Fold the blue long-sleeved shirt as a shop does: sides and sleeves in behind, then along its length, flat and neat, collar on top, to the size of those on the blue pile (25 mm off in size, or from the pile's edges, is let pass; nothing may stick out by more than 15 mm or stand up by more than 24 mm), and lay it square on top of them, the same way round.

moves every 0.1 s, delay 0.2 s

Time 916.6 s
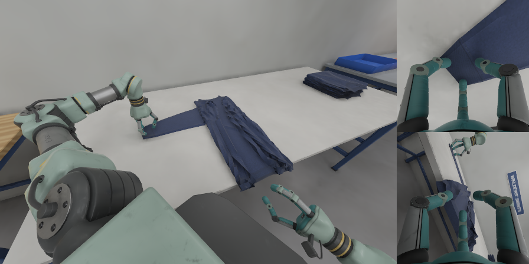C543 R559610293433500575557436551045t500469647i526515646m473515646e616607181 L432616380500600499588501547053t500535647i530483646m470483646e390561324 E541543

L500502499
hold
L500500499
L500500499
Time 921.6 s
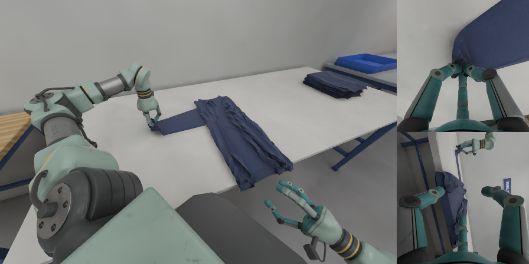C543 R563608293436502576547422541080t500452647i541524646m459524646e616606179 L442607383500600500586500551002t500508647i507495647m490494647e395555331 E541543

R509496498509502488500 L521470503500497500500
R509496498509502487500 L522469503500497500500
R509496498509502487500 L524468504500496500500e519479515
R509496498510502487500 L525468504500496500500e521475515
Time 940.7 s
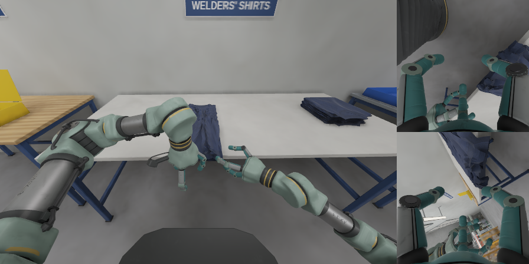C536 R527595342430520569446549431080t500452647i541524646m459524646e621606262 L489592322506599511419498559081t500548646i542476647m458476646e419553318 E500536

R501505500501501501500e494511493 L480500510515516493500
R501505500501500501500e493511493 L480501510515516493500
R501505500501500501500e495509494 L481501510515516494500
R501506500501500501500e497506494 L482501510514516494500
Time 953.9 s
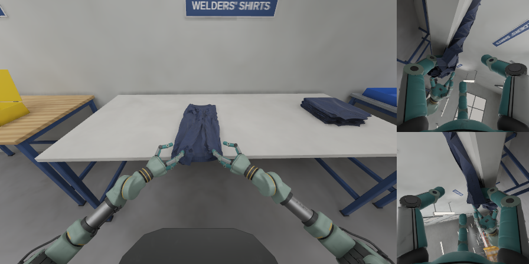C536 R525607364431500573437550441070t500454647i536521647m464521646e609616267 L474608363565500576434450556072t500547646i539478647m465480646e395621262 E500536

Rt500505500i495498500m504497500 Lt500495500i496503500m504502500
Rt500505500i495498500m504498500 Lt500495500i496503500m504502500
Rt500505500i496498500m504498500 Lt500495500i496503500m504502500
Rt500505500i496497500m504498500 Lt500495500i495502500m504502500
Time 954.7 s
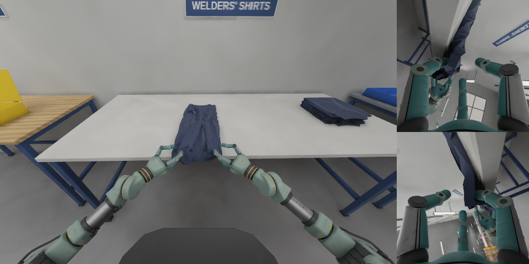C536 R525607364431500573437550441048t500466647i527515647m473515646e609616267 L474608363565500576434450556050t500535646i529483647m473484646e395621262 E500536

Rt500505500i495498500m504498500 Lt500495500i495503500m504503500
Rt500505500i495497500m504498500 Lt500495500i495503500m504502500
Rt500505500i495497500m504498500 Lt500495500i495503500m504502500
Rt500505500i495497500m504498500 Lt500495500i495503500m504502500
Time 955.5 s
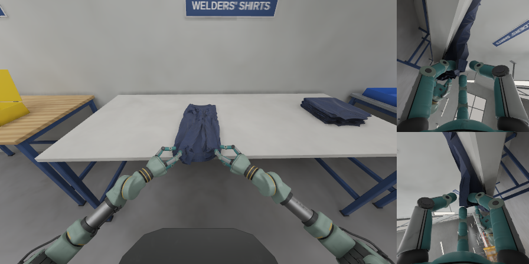C536 R525607364431500573437550441025t500478647i517510647m482510647e609616267 L474608363565500576434450556027t500522646i519489647m482490646e395621262 E500536

Rt500505500i494497499m504498500 Lt500495500i496503500m504503500
Rt500505500i495497500m504498500 Lt500495500i496503500m504503500
Rt500505500i495497500m504497500 Lt500495500i495503500m504503500
Rt500505500i495497500m505497500 Lt500495500i495503500m504502500
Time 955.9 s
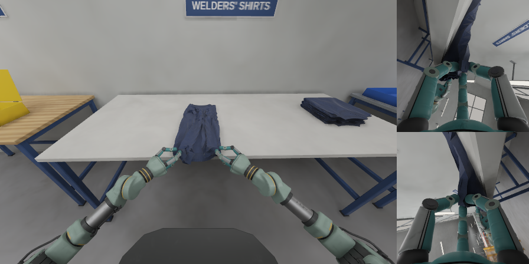C536 R525607364431500573437550441013t500485647i511507647m486508647e609616267 L474608363565500576434450556015t500516646i514492647m487492647e395621262 E500536

Rt500505500i494497499m505497500 Lt500495500i495503500m505502500
Rt500506500i493496499m506497500 Lt500495500i495503499m505502500
Rt500506499i492496498m507497499 Lt500495500i494504499m505503500
Rt500507499i496498498m508496498 Lt500494499i493504498m506503499
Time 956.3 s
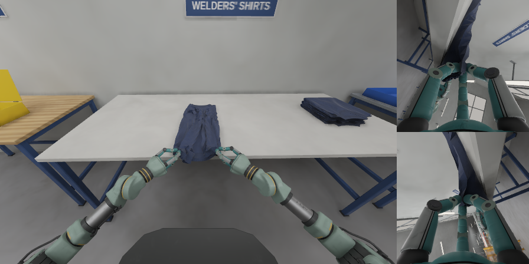C536 R525607364431500573437550441006t500489647i509505649m489506648e609616267 L474608363565500576434450556006t500511647i510494648m491495647e395621262 E500536

Rt500505499i494497497m506498498 Lt500493499i497502498m506503499
Rt500511495i484491491m515493492 Lt500497499m507504499
Rt500517490i474485483m524487484 Lt500493497i491506495m508504496
Rt500522485i468481476m530484477 Lt500486492i480513489m516509489
Lt500480488i472517481m523513481
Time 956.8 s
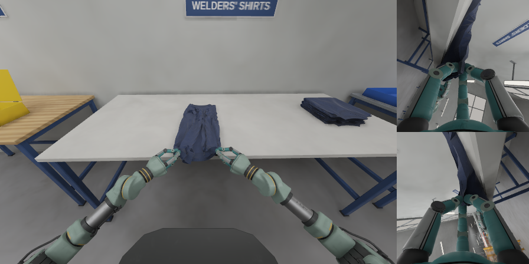C536 R525607364431500573437550441003t500492648i509505650m491505649e609616267 L474608363565500576434450556002t500508648i511493649m494497649e395621262 E500536

Rt500522486 Lt500478486i470518478m526514478
Rm528485478 Lm526513479
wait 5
R500499499 L500500499
R500500499
R500501499 L500501499
R500501499 L500501499
R500501499 L500501499
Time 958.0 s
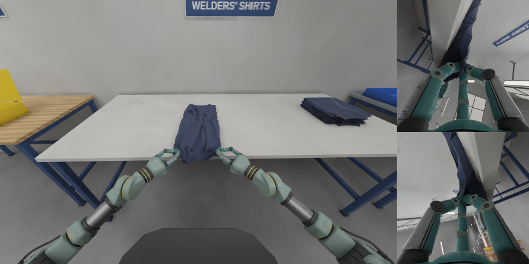C536 R525607364431500573437550441002t500492648i509505649m492503648e609616267 L474609363565500576434450556000t500507648i509494648m495498648e395621262 E500536

R500502499 L500501499
L500501499
R500502499 L500501499
R500501499 L500501499
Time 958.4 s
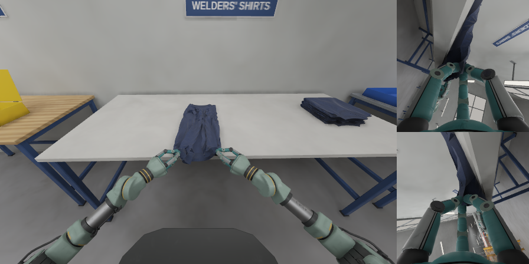C536 R525608364431500573437550441002t500492648i509505649m492503648e609616267 L474609363565500576434450556000t500507648i509494648m495498648e395621262 E500536

R500502499 L500502500
hold
R500502499 L500502500
L500501499
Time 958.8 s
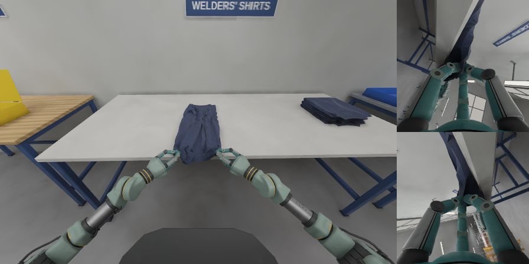C536 R525609365431500573437550441002t500492648i509505649m492503648e609616267 L474610363565500576434450556000t500507648i509494648m495498648e395621262 E500536

R499502499 L500501499
R499502499 L500501499
R499502499 L500501499
R500501499 L500501499
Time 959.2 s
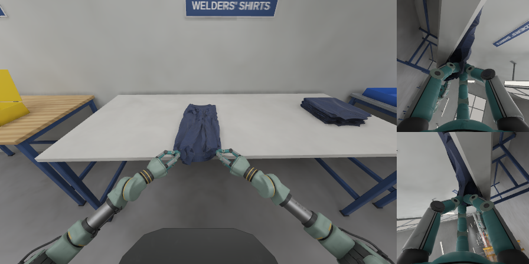C536 R525610365431500573437551441002t500492648i509505649m492503648e609616267 L474611363565500576434450556000t500507648i509494648m495498648e395621262 E500536

R500501499 L501501499
R500501499 L501501499
R500501499 L501501499
R500501499 L500501499
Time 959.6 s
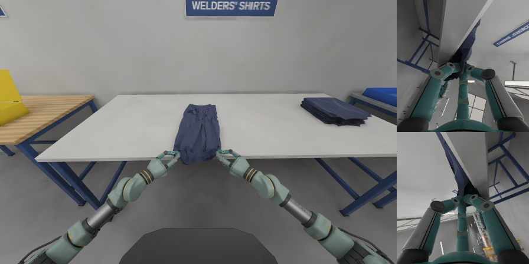C536 R525611365431500573437550441002t500492648i509505649m492503648e609616266 L474612363565500576434450556000t500507648i509494648m495498648e395621261 E500536

R500501499 L500502499
R500502499
R500502499 L500502499
R500502499
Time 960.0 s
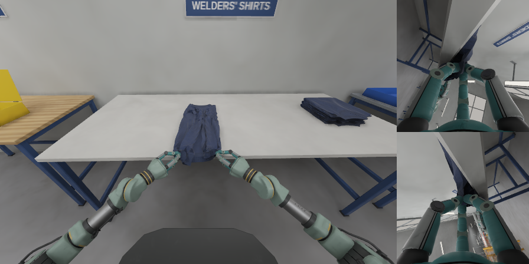C536 R525612365431500573437550441002t500492648i509505649m492503648e609616266 L474613363565500576434450556000t500507648i509494648m495498648e395621261 E500536

R499501499 L500501499
hold
hold
R500499499
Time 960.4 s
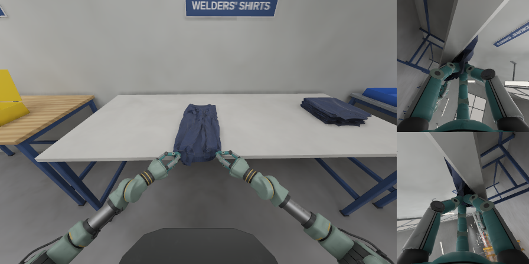C536 R525613365431500573437550441002t500492648i509505649m492503648e609616266 L474614363565500576434450556000t500507648i509494648m495498648e395621261 E500536

L500499499
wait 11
R500499498
R500499496 L500499497
R500499494 L500499496
R500500493500499501500 L500499494
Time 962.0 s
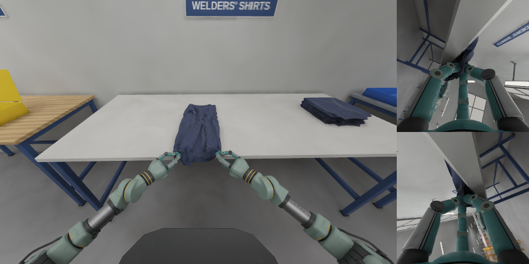C536 R525613365431500573437550441002t500492648i509505649m492503648e609616266 L474614363565500576434450556000t500507648i509494648m495498648e395621261 E500536

R500500492 L500499494
R501500491 L500499493
R501500491 L500499493
R501500491 L500499493
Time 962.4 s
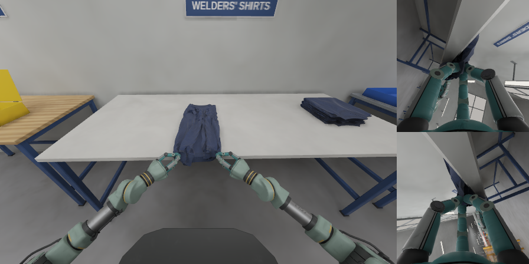C536 R525614363431499572437550440002t500492648i509505649m492503648e610616265 L474614362565500576434450556000t500507648i509494648m495498648e395622260 E500536

R500500491 L500499493
R500500491 L500499494
R500499492 L500499494
R500499494
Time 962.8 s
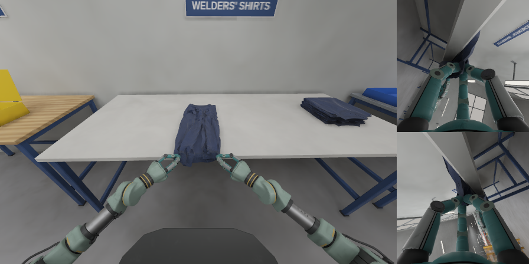C536 R526614360431499572437550440002t500492648i509505649m492503648e611617263 L474614360565500576434450556000t500507648i509494648m495498648e395622258 E500536

R500499496
hold
hold
R500496498 L500497498
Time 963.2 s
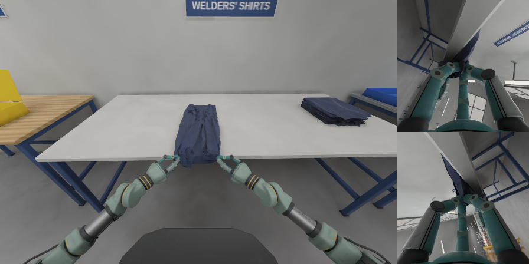C536 R526615358431499572437550440002t500492648i509505649m492503648e611618261 L474614359565500576434450556000t500507648i509494648m495498648e395623257 E500536

R501494498499500499500 L500494498499500501500
R501489498498500498500 L501489497498500502500
R502485499497500497500 L501485497498500503500
R502481498497501497500 L501481497497500503500
R504478498496501497500 L500478496497500503500e496494509
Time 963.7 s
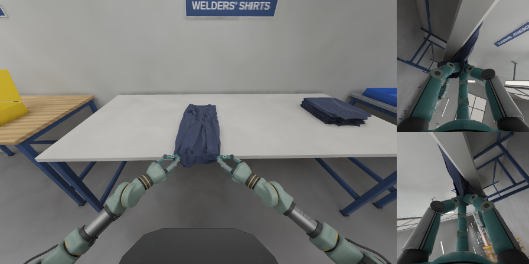C536 R526613358431501572438550440002t500492648i509505649m492503648e611618261 L474613358565501576434450557000t500507648i509494648m495498648e395623257 E500536

R503477497496501496500 L500477496496501503500e494492512
R503476498496501496500 L500476496496501504500e493490513
R502476498496501496500 L500476496495501504500e495489515
R502476498496501496500 L500476496496501504500e495488516
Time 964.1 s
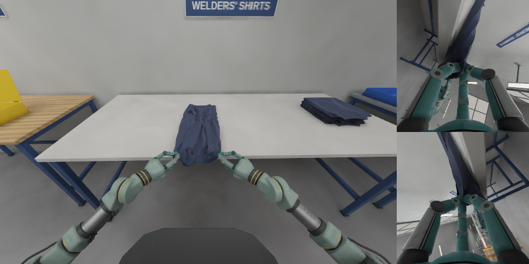C536 R527607358431506573439549438002t500492648i509505649m492503648e610618261 L474607358565506576436450559000t500507648i509494648m495498648e395622259 E500536

R502476497496501496500 L500476496496501504500e494487516
R502476496495501496500m528486479 L500476496496500504500e494486518
R501476496495501496500 L500476496495500504500
R500475496495501496500 L500476495495500504500
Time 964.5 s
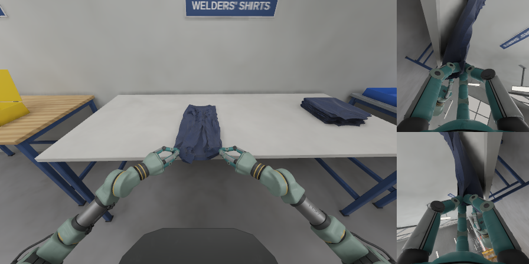C536 R528600358433513573441549437002t500492648i509505649m492503648e611616265 L474600357565513575439450562000t500507648i509494648m495498648e393619263 E500536

R500475496496501496500 L499476495495500504500
R500476496496501495500 L499476495496500504500
R501476496495501495500 L499476496496500504500
R501477495495501496500 L499477496496500505500
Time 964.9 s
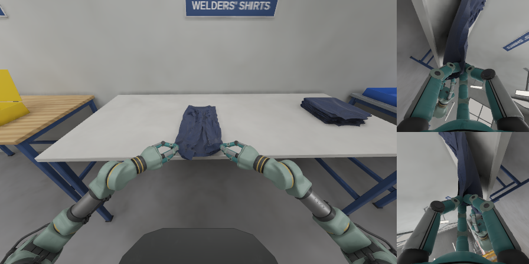C536 R528593357434520573442549434001t500492648i509505649m492503648e612611270 L474593356564520574441451565000t500507648i509494648m495498648e391613269 E500536

R501478496496501496500 L499478496496500504500
R500480496496501497500 L498480496496500504500
R500483496497501497500 L498484497497500503500
R500488497 L499488497497500502500
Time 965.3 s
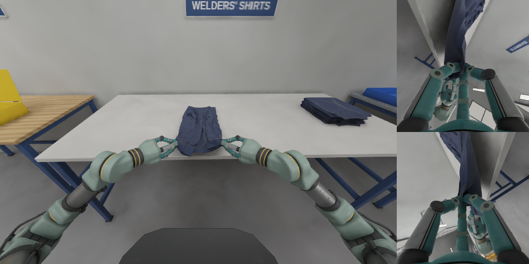C536 R528586356436527572444548433001t500493648i509505649m492503648e614605276 L474586355563527573444451567000t500507648i509494649m495498648e389607276 E500536

hold
R500496498
hold
L500498499
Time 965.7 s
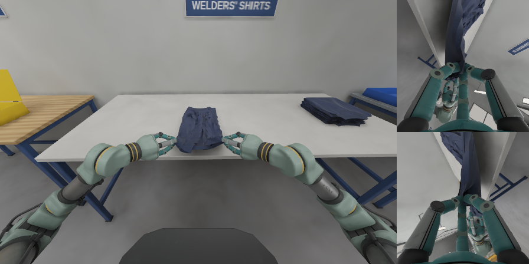C536 R529582355438531572444547432001t500493648i509505649m492503648e614602279 L473582354562531572445452568000t500507648i509494649m495498648e388603279 E500536

hold
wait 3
R500497498 L500496498
R500494498499500499500e502493505 L499494497500500501500
R501490496498501498500e503488508 L499489496499500502500
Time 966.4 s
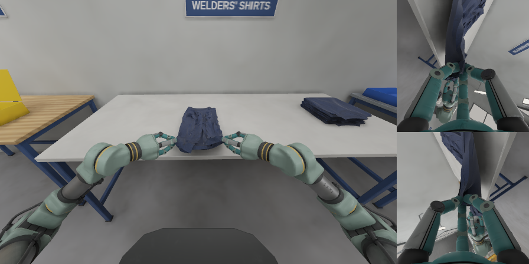C536 R528582355438531572444547432001t500493648i509505649m492503648e614601280 L473582354562531572445453569000t500507648i509494649m495498648e388602280 E500536

R501486495e504484510 L499486495498500502500
R501482493497501497500e503481513 L498482494497500503500
R501478493496501497500 L498478493496500503500
R500475491496501496500 L498475491496501504500
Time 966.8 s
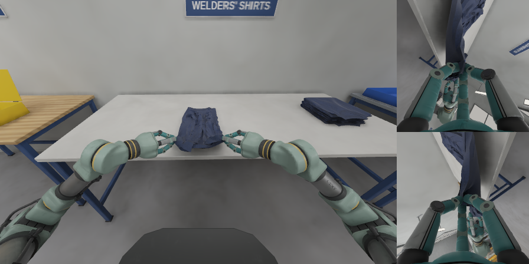C536 R529579354439533572445547431001t500493648i509505649m492503648e615598281 L473579353562533571446453569000t500507648i509494649m495498648e387600281 E500536

R500475491495501496500 L498474490496501504500
R500475490495501496500 L498474490496501504500
R500474490495501496500 L498474490496500504500
R500474489496501496500 L498475490496500504500
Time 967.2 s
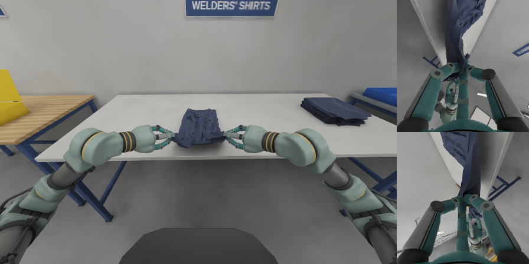C536 R529572352441539571446546430001t500493648i509505649m493501647e616591287 L472572350561539569448454572000t500507648i509494649m495498648e386592286 E500536

R500474489496501496500 L498475489495500504500
R500475489496501496500 L499475489495500504500
R500475489495500497500m526490481 L499475489496500504500
R500475488495500497500 L499475488496500504500
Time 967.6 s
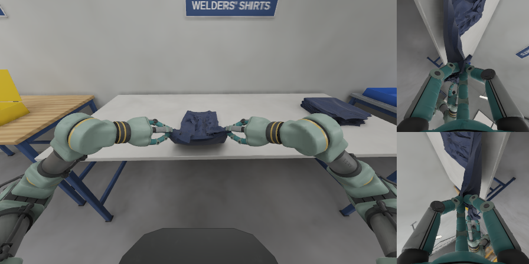C536 R529564348444545570447545428000t500493648i509505650m493499646e616581292 L472564347559545567450455574000t500507648i509494649m495498648e385583291 E500536

R501475488496500497500 L499475488496500504500
R500475487496500496500 L499475487496500504500
R500476487496500496500 L499475487496500504500
R499476487496500496500 L499476486496500504500
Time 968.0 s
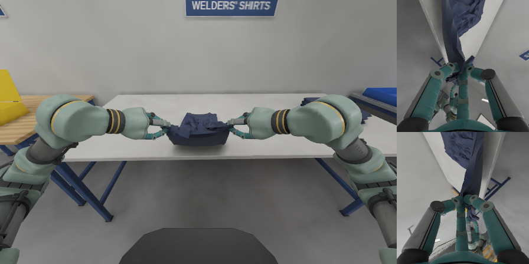C536 R529557345446551567448543426000t500493648i509506650m493499647e615571297 L471557344557551565452456576000t500507648i509494649m495498647e385573295 E500536

R500476486496500497500 L499476486496500503500
R500477486496500497500 L499477486496500503500
R500478486496500497500 L499478486496500503500
R499480487496500497500 L499479487496500504500
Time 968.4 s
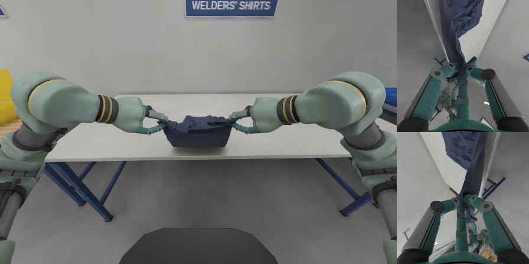C536 R529550341448556565450542424000t500493648i509506650m493499647e614561300 L471549340555556563453458578000t500507648i509494649m495498647e386563298 E500536

R499482489497500497500 L499482488
R499486491497500498500 L500486491498500502500
R500489494 L500490493
L500494496499500501500
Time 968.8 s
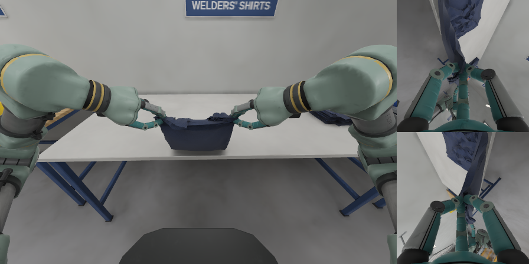C536 R529544337450560562451540422000t500493648i509506650m493499647e613553302 L471544336553560560455460580000t500507648i509494649m495498647e387554300 E500536

hold
R500498498
L500498499
hold
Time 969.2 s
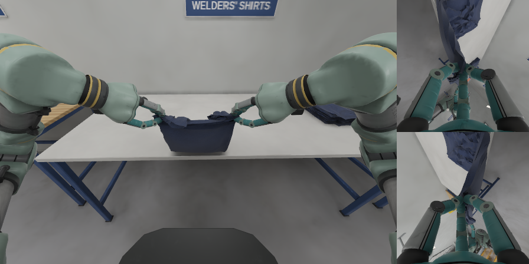C536 R529542336451562561451539422000t500493648i509506650m493499647e612550302 L471542335552561559455460580000t500507648i509494649m495498647e387551300 E500536

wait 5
R501498496500500499500 L500498495
R501498493500499499500 L501498492499500501500
R502498488499499499500 L502498487499501501500
R502498484499498499500 L502499484498501502500
R503498482498498498500 L502499481
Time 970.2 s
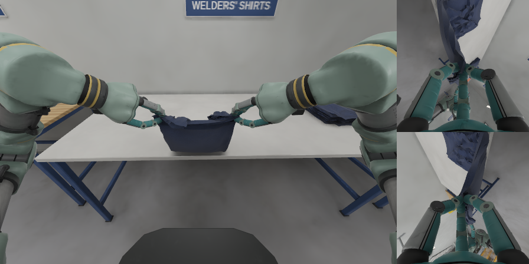C536 R529542335451562561452539422000t500493648i509506650m493499647e612549302 L471542334552562559455460580000t500507648i509494649m495498647e387551300 E500536

R503499481498498498500 L502499480498501502500
R503499481498498498500 L503498480
R502499481498498498500 L503498480498501502500
R503498481 L503498480
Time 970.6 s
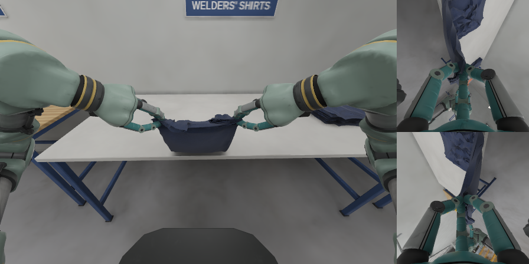C536 R530542331451564559454539420000t500493648i508506650m493499647e613547301 L471542329551564558457461581000t500507648i509494649m495498647e387548301 E500536

R502498481498498498500 L503498481498500502500
R502498483 L502498483498500501500
R502498487 L502498487498500501500
L501499491
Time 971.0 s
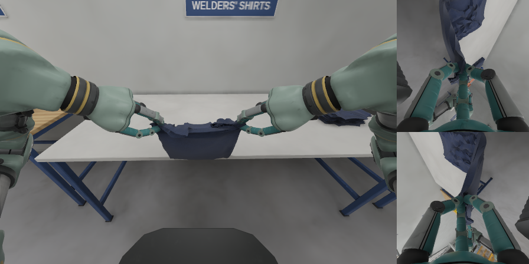C536 R531542325451566557456538419000t500493648i508506650m493499647e614546300 L472542323551565556458462582000t500507648i509494649m495498647e388545301 E500536

hold
R500499497
hold
hold
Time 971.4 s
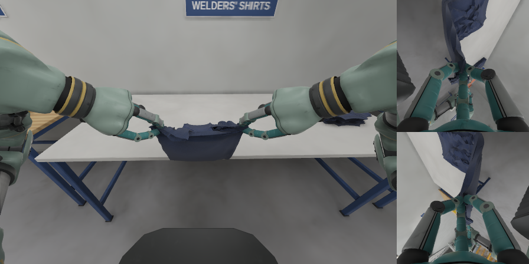C536 R531542322451567556457538418000t500493648i508506650m493499647e614545300 L473542320550567555458463583000t500507648i509494649m495498647e389543302 E500536

hold
R500498499
hold
B506500500
B515500500
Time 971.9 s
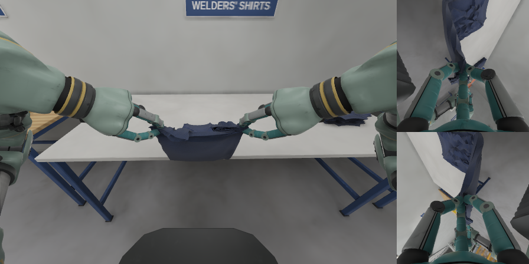C536 R531542322451567556457538418000t500493648i508506650m493499647e614545300 L473542320550567555458463583000t500507648i509494649m495498647e389543302 E500536

B526500500
B536500500
B544500500
B549500500
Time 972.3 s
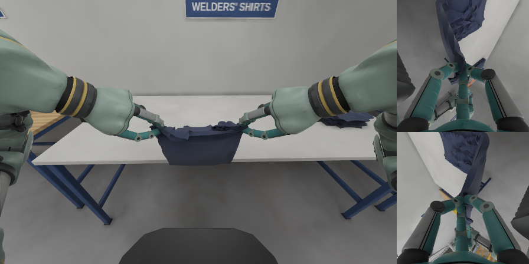C536 R533546326451567556457538418000t500493648i508506650m493499647e616549303 L475546324550567555459463583000t500507648i509494649m495498647e391548305 E500536

B552500500
B553500500
B551500500
B547500500
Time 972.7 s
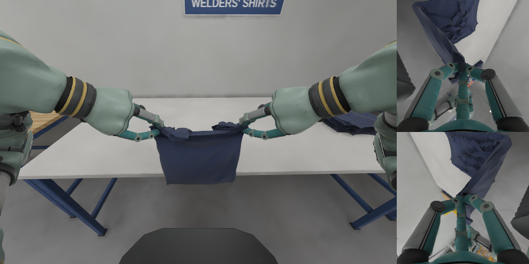C536 R533543328452567557456537418000t500493648i508506650m493499647e615546301 L474543327551567554460463584000t500507648i509494649m495498647e390545307 E500536

B540500500
B532500500
B522500500
hold
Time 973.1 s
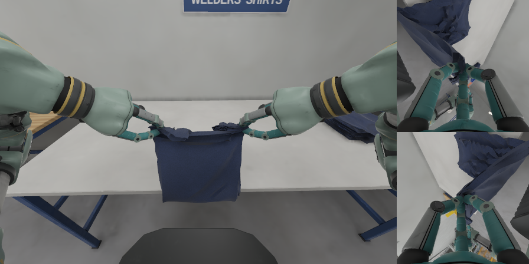C536 R530547323451567556457537418000t500493648i508506650m493499647e613549298 L472547322550567554459463583000t500507648i509494649m495498647e388548302 E500536

hold
hold
hold
hold
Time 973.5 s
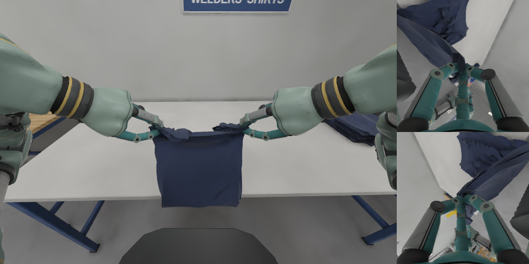C535 R530544323451567556457538418000t500493648i508506650m493499647e613546302 L472544322550567555458463583000t500507648i509494649m495498647e388545304 E500536

hold
hold
hold
hold
